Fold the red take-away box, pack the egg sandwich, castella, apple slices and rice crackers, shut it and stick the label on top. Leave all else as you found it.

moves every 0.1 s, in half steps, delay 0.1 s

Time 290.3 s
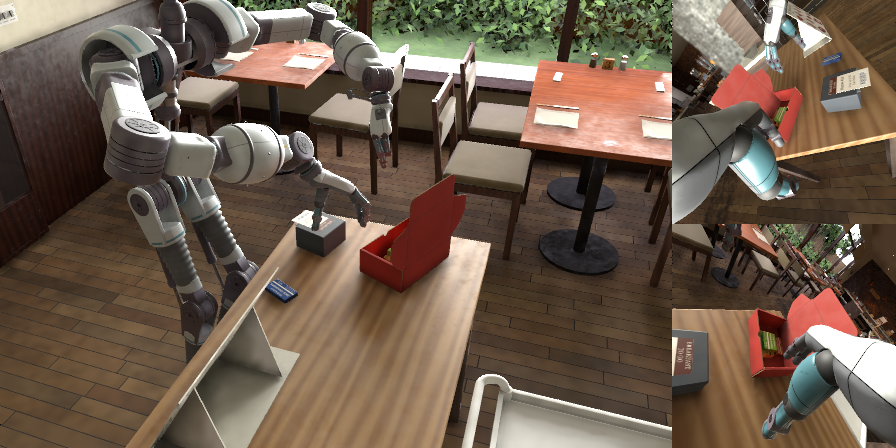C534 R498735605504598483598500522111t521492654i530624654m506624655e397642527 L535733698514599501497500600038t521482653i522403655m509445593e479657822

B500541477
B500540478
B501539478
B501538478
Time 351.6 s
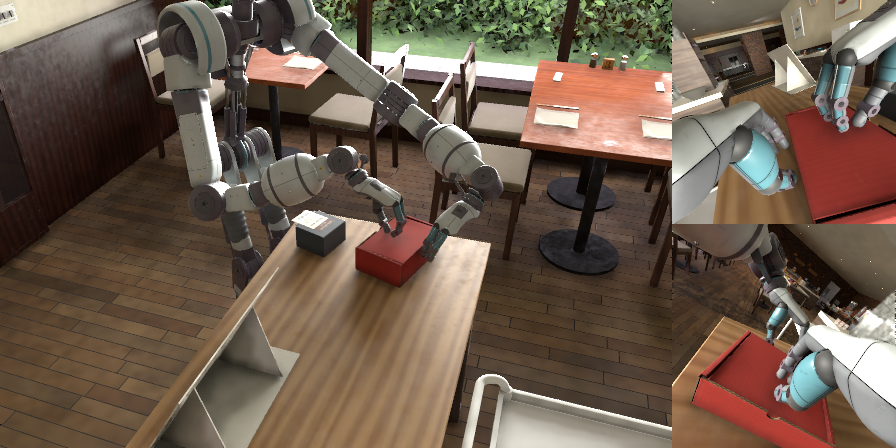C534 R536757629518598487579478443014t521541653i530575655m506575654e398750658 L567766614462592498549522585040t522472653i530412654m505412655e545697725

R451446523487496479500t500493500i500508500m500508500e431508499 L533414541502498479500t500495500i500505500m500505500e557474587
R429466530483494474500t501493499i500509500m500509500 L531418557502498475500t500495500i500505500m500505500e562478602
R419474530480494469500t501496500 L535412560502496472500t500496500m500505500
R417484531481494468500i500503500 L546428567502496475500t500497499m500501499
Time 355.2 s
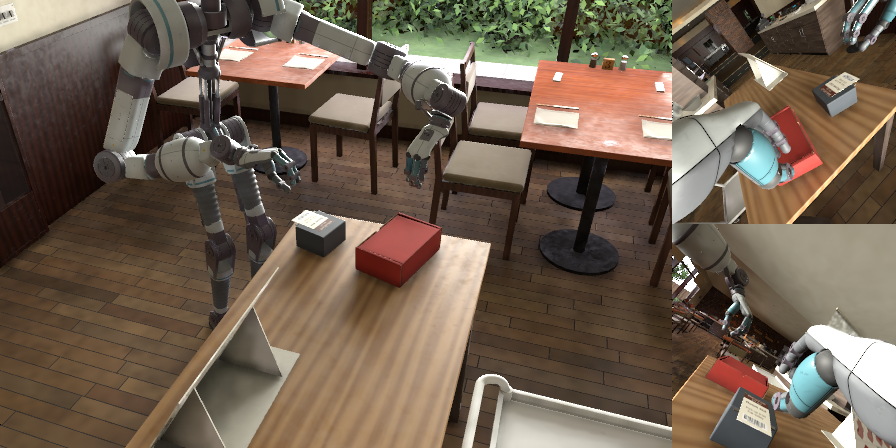C534 R459739664562565456553424463035t521530653i530586654m506586654e302751723 L560734661500600500558500582020t521462654i530422655m506422655e540681786

hold
hold
hold
hold
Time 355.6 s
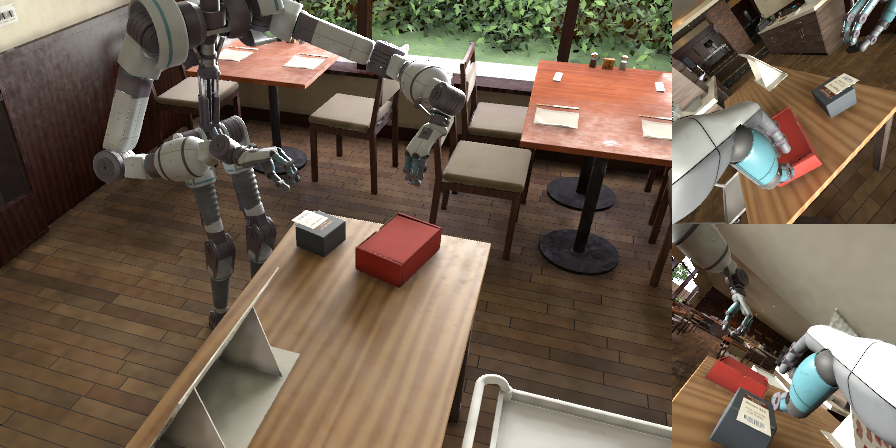C534 R458738665562564456553424463035t521530653i530586654m506586654e302751723 L559733662500600500558500582020t521462654i530422655m506422655e540681786

hold
R497504501
R488530505
R483558507500502500500
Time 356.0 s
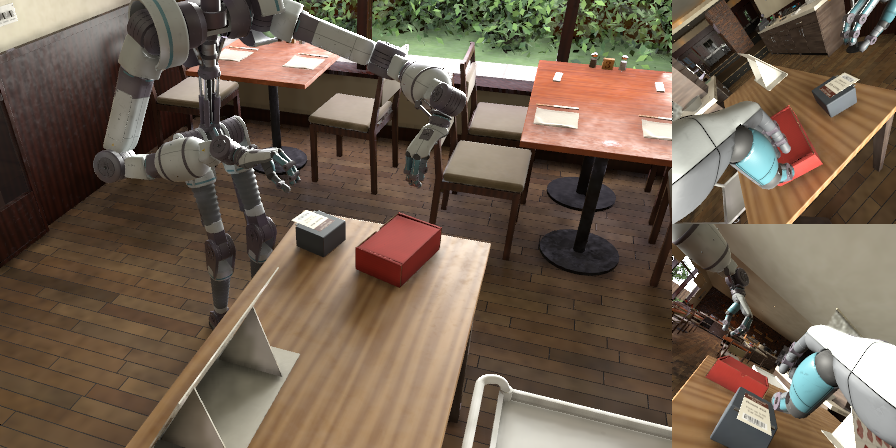C534 R458739664562565456553424463035t521530653i530586654m506586654e302751723 L559734662500600500558500582020t521462654i530422655m506422655e540681786

R486572506
R491570504
R498564499
R502558496
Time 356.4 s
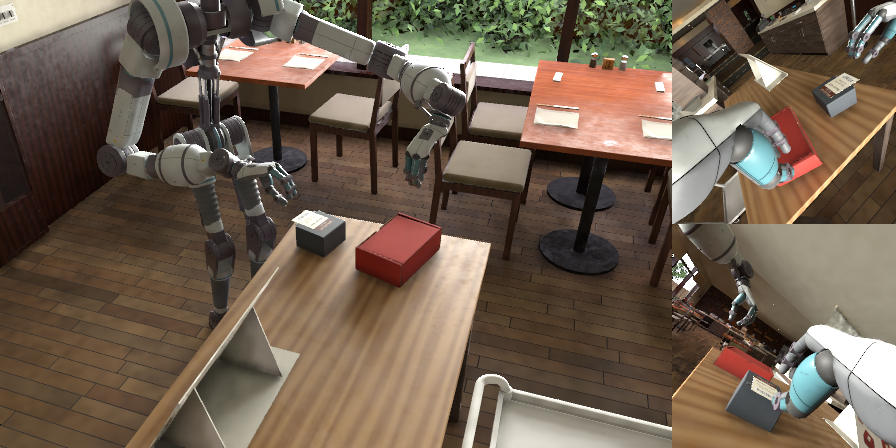C534 R456753665562565456553424463035t521530653i530586654m506586654e301752736 L559733662500600500558500582020t521462654i530422655m506422655e540681786

R504536497
hold
hold
hold
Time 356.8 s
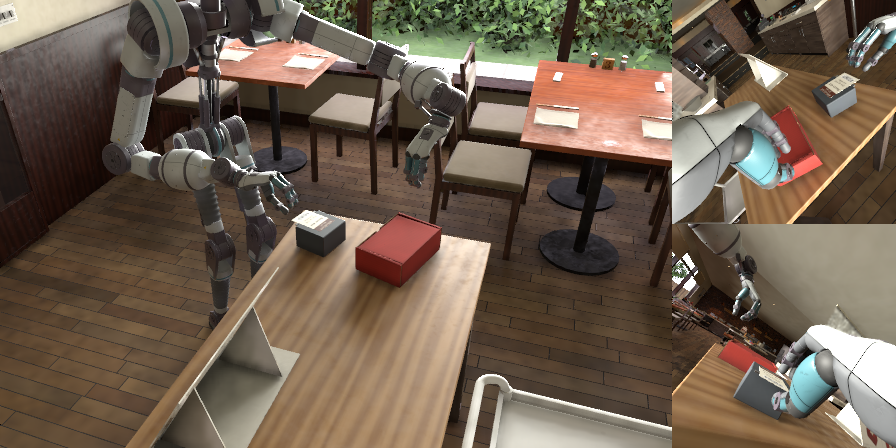C534 R456759665562565455553424463035t521530653i530586654m506586654e303753742 L559734662500600500558500582020t521462654i530422655m506422655e540681786

hold
hold
R501500498
R502500496
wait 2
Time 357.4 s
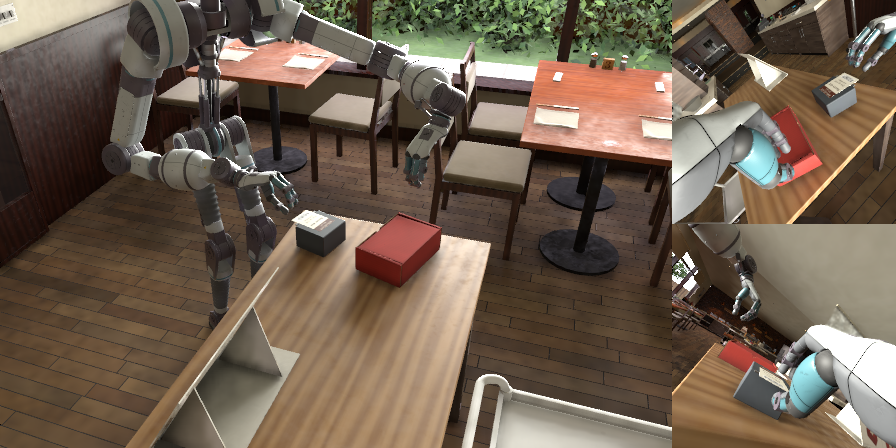C534 R456759665562565456553424463035t521530653i530586654m506586654e303753741 L559734662500600500558500582020t521462654i530422655m506422655e540681786

hold
R517512489
R533522477
R539520473e541514479
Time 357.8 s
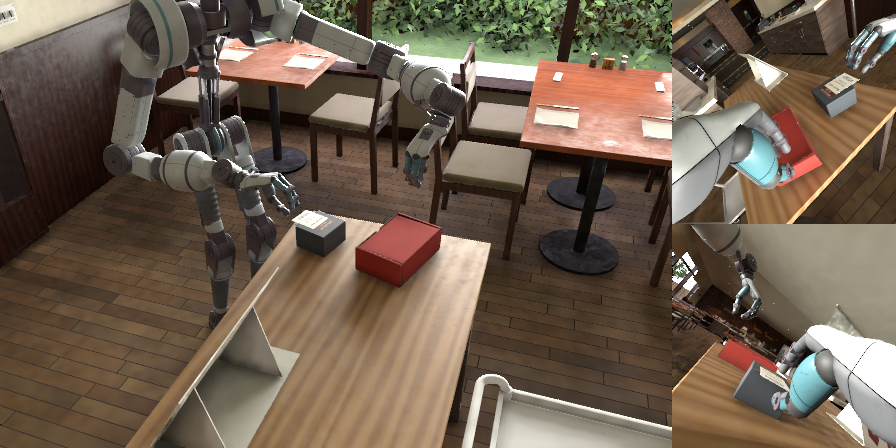C534 R458761663562565455553424463035t521530653i530586654m506586654e304753741 L559733662500600500558500582020t521462654i530422655m506422655e540681786

R536510476e532512474
R533504477e529510472
R527502478e526508473
R517500486e516504483
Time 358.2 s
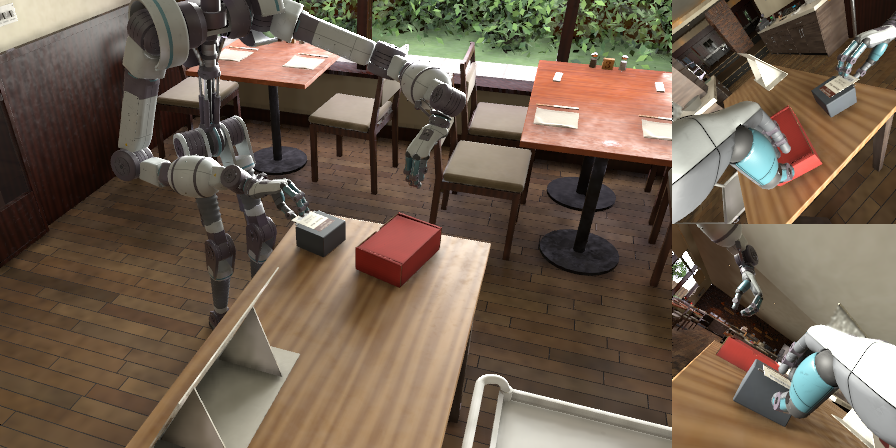C534 R466763658562565456553424463035t521530653i530586654m506586654e312756736 L559734662500600500558500582020t521462654i530422655m506422655e540682786

Re504502493 L500500500
hold
Rt500501500i500499500m500499500
R500498500499500497500t500505500i500495500m500495500
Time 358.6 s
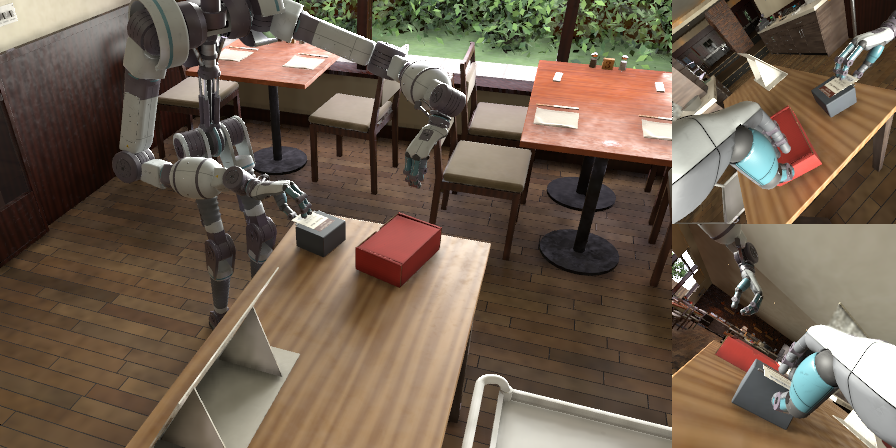C534 R467763657562565456553424463035t521530653i530586654m506586654e314757734 L559734662500600500558500582020t521462654i530422655m506422655e540682786

R500500500
R500502500500500500500t500504500i500495500m500495500
Rt500503500i500495500m500495500
R500500500t500503500i500495500m500495500
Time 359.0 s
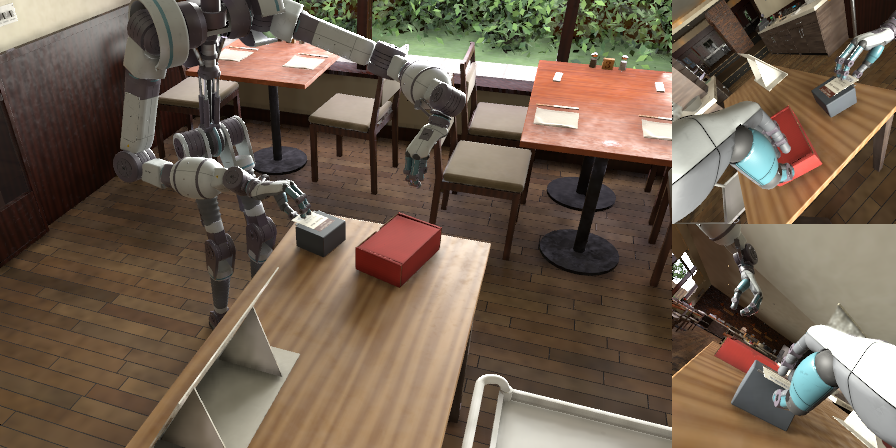C534 R467763657562564455552423463025t522535653i530580655m506580654e314757735 L559734662500600500558500582020t521462654i530422655m506422655e540682786

Rt500504500i500495500m500495500
Rt500504500i500495500m500495500
Rt500504500i500495500m500495500
Rt499504500i500495500m500495500
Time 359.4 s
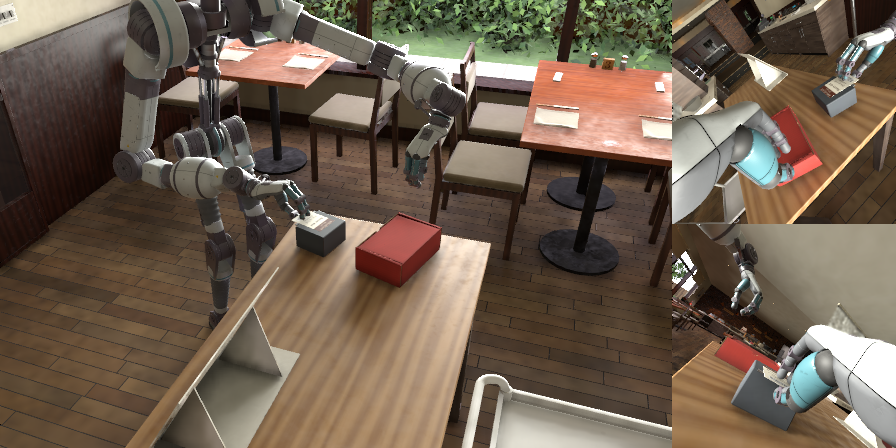C534 R467763657562564455552423463014t522540653i530573655m506574654e314757735 L559734662500600500558500582020t521462654i530422655m506422655e540682786

Rt499504500i500495500m500495500
Rt500504500i500495500m500498500
Rt500501500i500498500
Rt500503499i500497499m500498499
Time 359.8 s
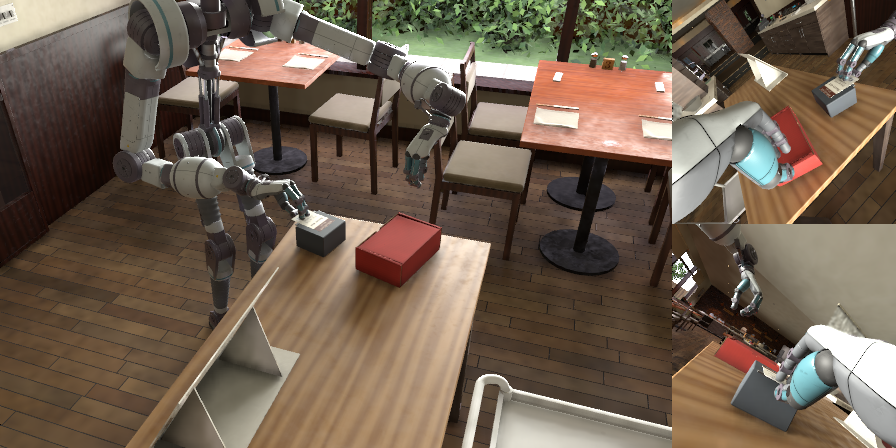C534 R467763657562564455552423463006t521543653i530569655m505570655e314757735 L559734662500600500558500582020t521462654i530422655m506422655e540682786

Rt501506498i500495498m500497499
Rt501508497m501496498
Rt501508498i500493497m501495498
Ri500492497m500494498
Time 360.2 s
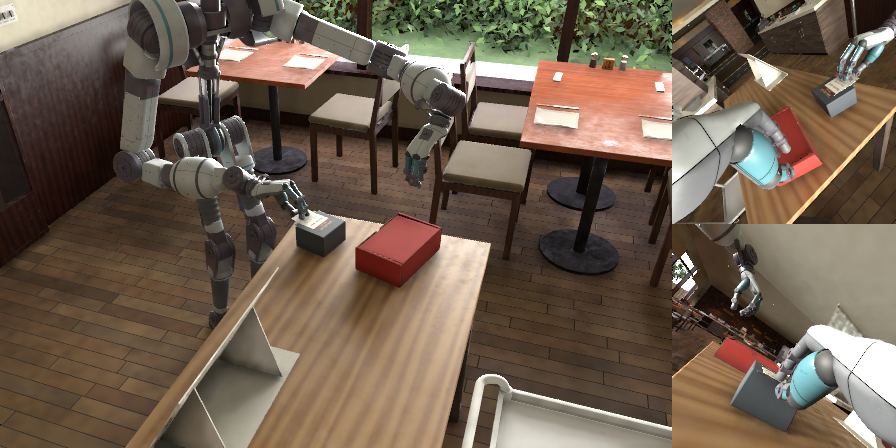C534 R467763657563564455552423463003t522547652i530569655m506570655e314757735 L559734662500600500558500582020t521462654i530422655m506422655e540682786

hold
hold
hold
R496492503
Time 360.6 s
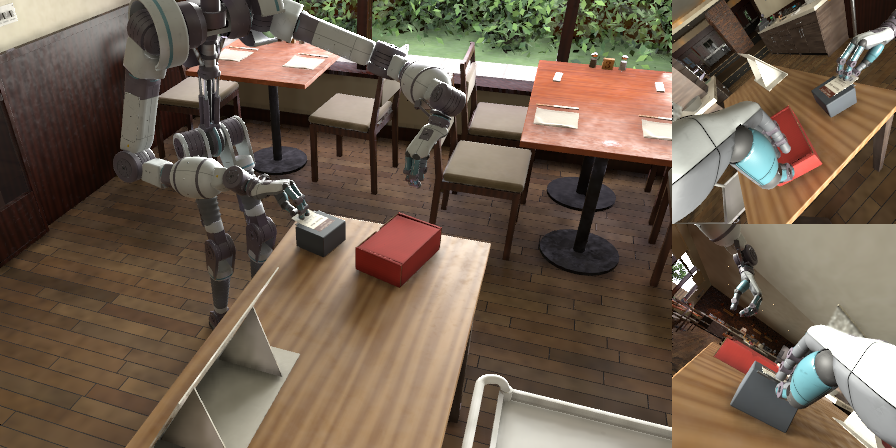C534 R467762657563564455552423463001t521547652i530568655m505569655e314757735 L559734662500600500558500582020t521462654i530422655m506422655e540682786

R493478505e483494477
R489468508t500504499
R484460512t500505499
R482444513
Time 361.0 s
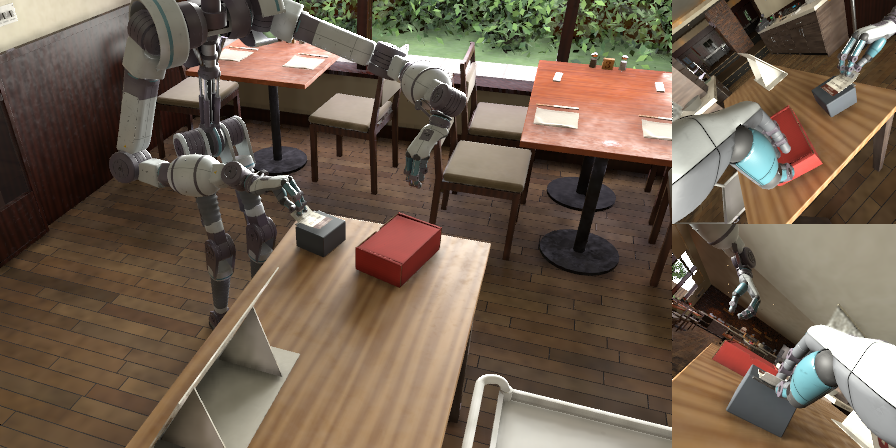C534 R466758658562564455552423463000t522548652i530564653m505566654e312756732 L559734662500600500558500582020t521462654i530422655m506422655e540682786

R482428513
R486412509i500497499
R492408507t500503499i500498500e487486436
R496438503
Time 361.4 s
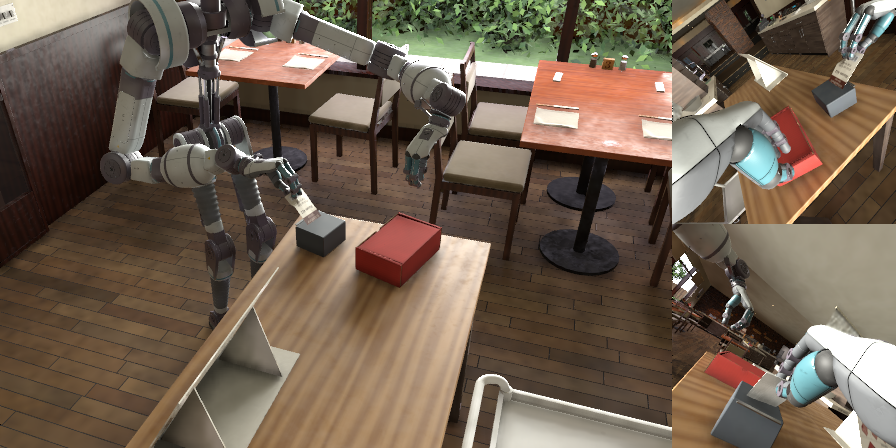C534 R462742660562564455552423463000t522548652i530565654m505566654e307754725 L559734662500600500558500582020t521462654i530422655m506422655e540682786

R497476501
Ri499497499
hold
R508500498 L501498498
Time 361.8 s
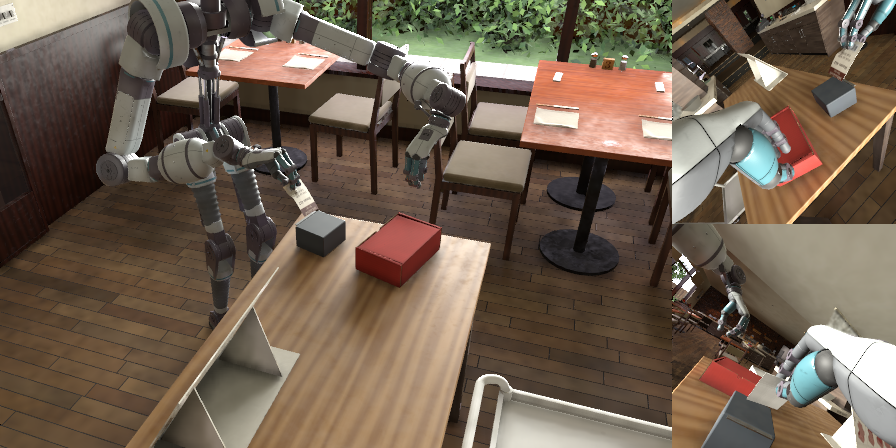C534 R462737660562564455552423463000t521548653i530564654m505566654e306752718 L559734662500600500558500582020t521462654i530422655m506422655e540682786

R540496481 L501502489
R574492463499500497500 L503506481
R594488453497500496500 L507510474
R598488453t500506499i500496499e596510447 L507510474
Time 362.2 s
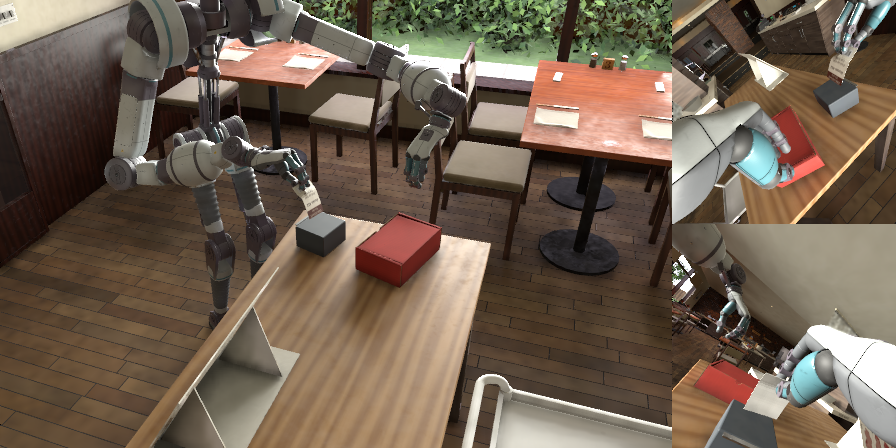C534 R472735656563563455551422463000t521548653i529564654m505566654e314754715 L559734660500600500558500582020t521462654i530422655m506422655e540682784

R597486454499500497500t500507498m501498500e596504447 L504508475
R595486454497500496500e597502454 L502504476
R594496455497498496500t501508498i500495498m500496499e596502465 L503508477
R595496454e596498470 L504508475
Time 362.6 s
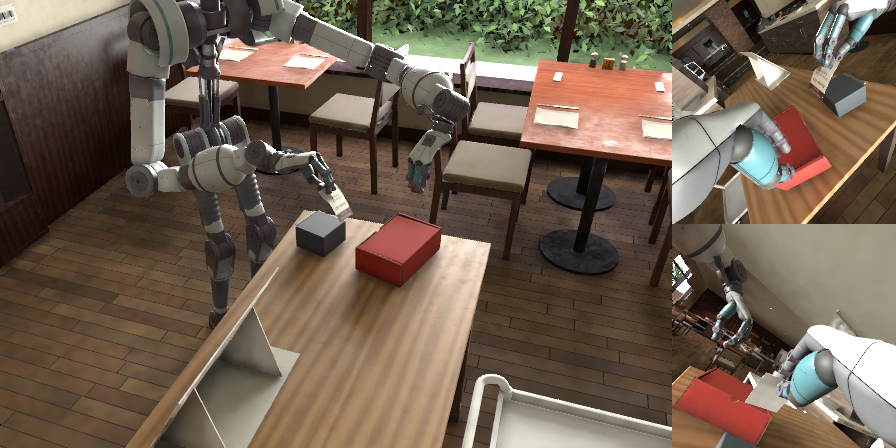C534 R492733646564561454550421464000t521548653i529564654m506566654e335756705 L560736655499600500558500582020t521462654i530422655m506422655e538681777

R596496452497500496500i500495498e596494474 L507504474
R595500454 L506506476
R594506455499500497500 L503508477
R595504454497500496500 L503504477
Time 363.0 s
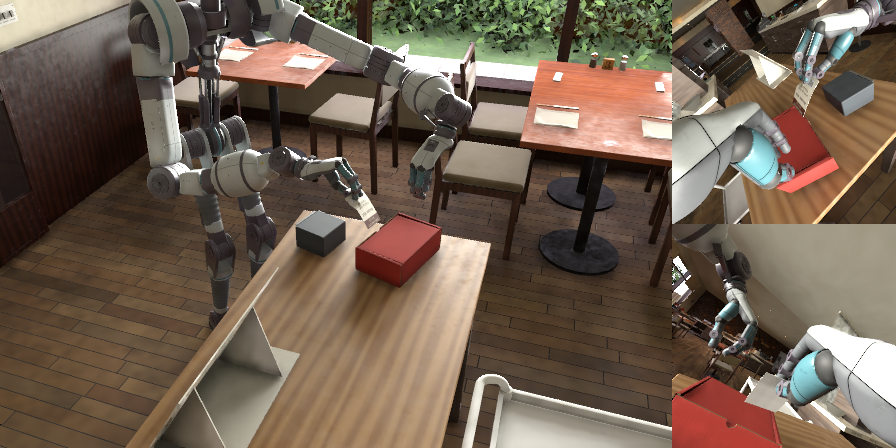C534 R512733636565560453549420465000t521548653i530564654m505565654e355755699 L561737649499600500558500582020t521462654i530422655m506422655e536681771

R593506454497500496500 L504504475
R586516458 L504508475
R565532467499500497500 L504508475
R539546478 L504504475
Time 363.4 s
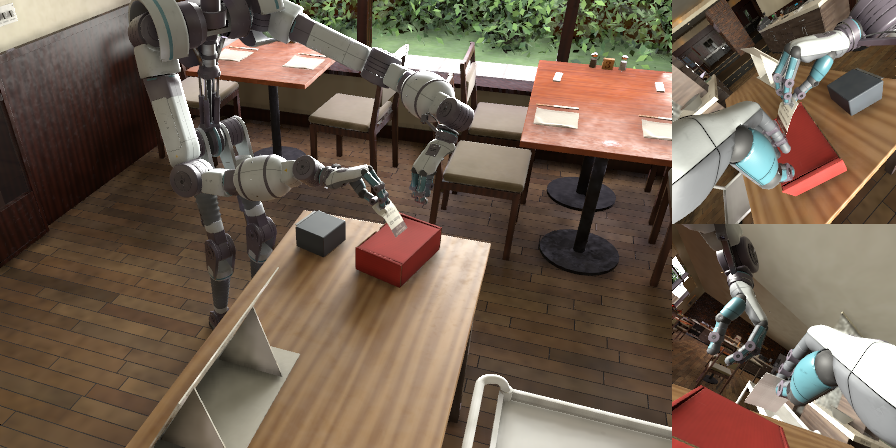C534 R530735627566558453547419466000t521548653i530564654m505565654e374752698 L562738644499600500558500582020t521462654i530422655m506422655e534681765

R516552491 L503506477
R505546496 L502504476
R497544501t500505498i500497499m501498499 L504504475499502497500
R491546504 L504506475
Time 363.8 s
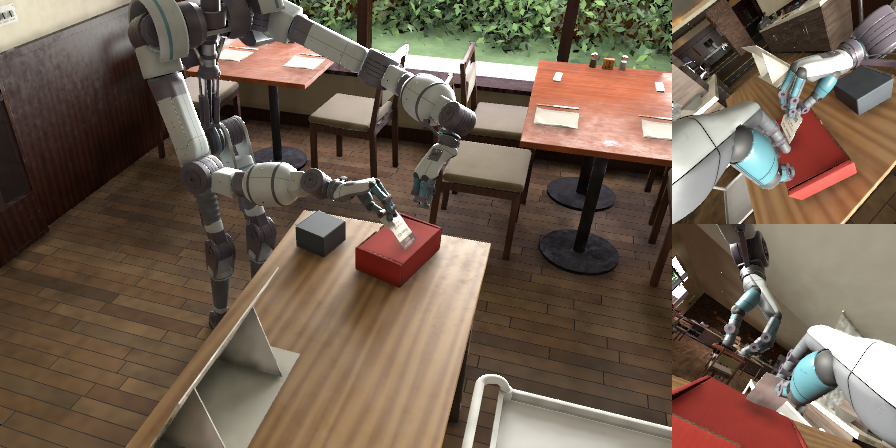C534 R534745625567557452547418467000t521548653i530564654m505565654e382752704 L563739639500600500558500582020t521462654i530422655m506422655e532680758

R485542510 L504508475
R483538511e486510522 L503506477500500500500
R489522508 L501502485
hold
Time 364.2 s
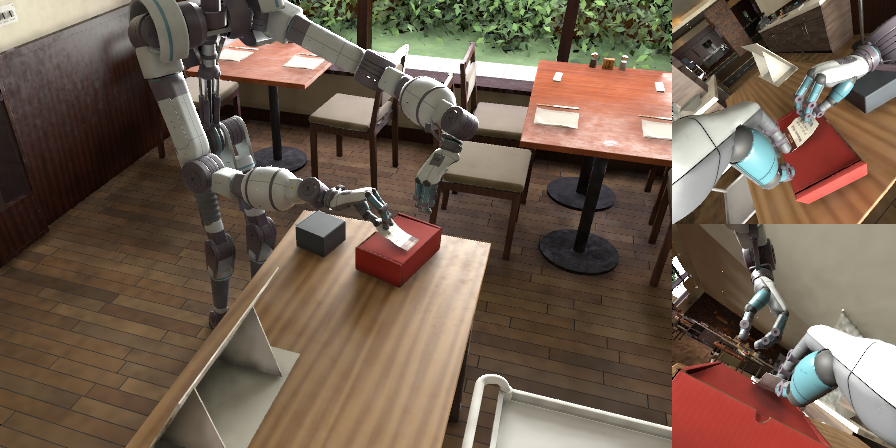C534 R531753627567557452547418467000t522548653i530564654m506565654e381754710 L564741635500600500559500581020t521462654i530422655m506422655e528678750

hold
hold
hold
hold
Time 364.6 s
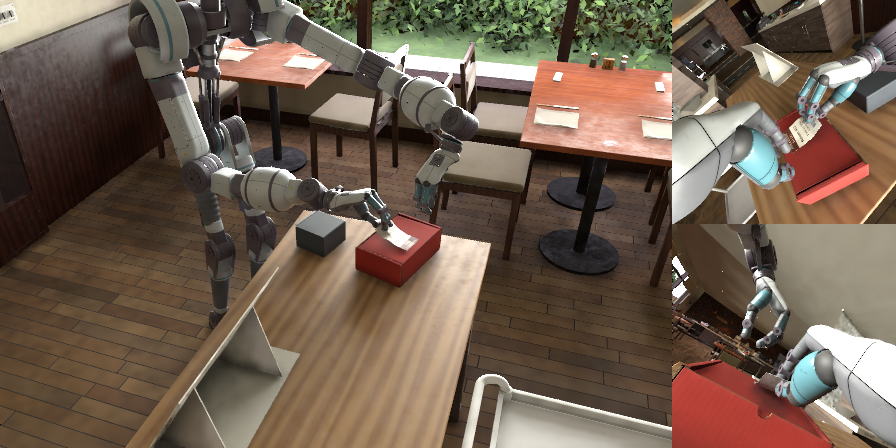C534 R531753627567557452547418467000t522548653i530564654m506565654e380754711 L564741634500600500558500581020t521462654i530422655m506422655e528678749

L501502498
hold
L501502498
hold
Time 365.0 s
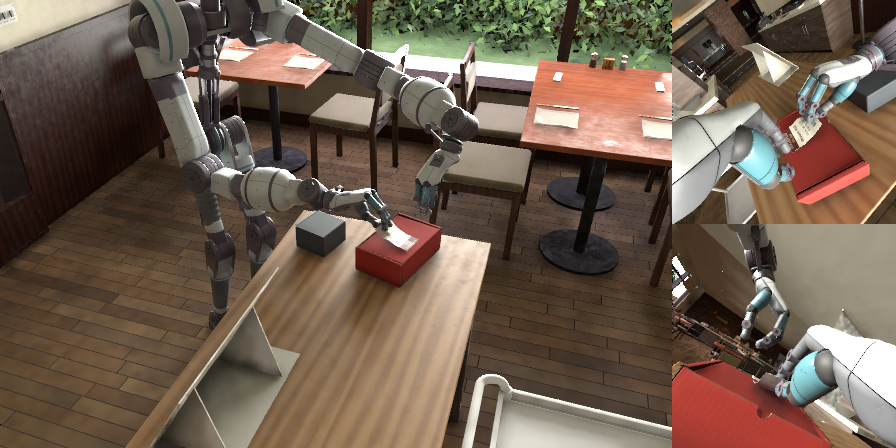C534 R531753627567557452547418467000t522548653i530564654m506565654e380754711 L564741634500600500558500581020t521462654i530422655m506422655e527678749

hold
L477516472
L453534443
L439546428
